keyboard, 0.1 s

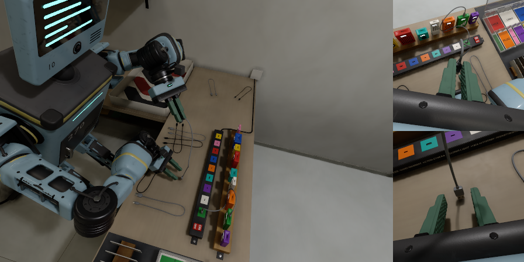R -20 722 406, 71 65 -26, -34 0 -94, 37. L -15 421 443, 47 72 -51, -74 0 -67, 9. Base. Camera 767, 7 73 68, 100 -9 0

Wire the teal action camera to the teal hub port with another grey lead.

R> d6 f4 s2 L> x9
